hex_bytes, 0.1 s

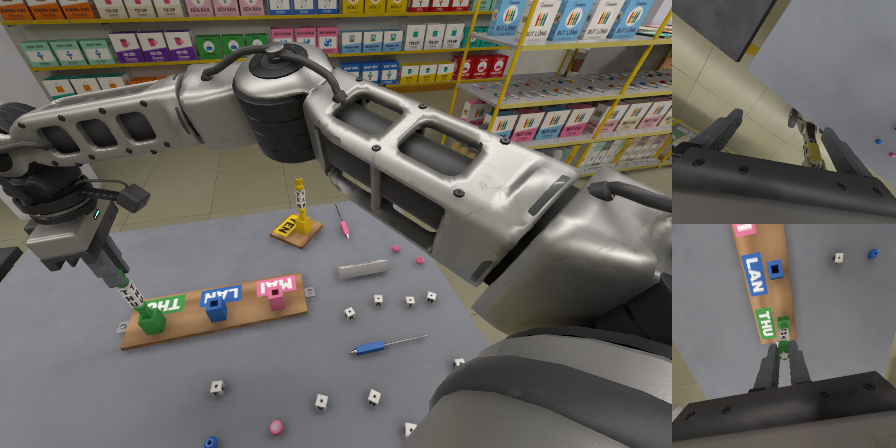R -328 333 277, 0 100 0, 30 0 -95, 14. L -506 296 -51, 0 100 0, 78 0 63, 110. Base. Camera 498, 0 65 76, 100 0 0

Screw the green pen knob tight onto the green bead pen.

805800800800800800C65800800800800800800000800800800
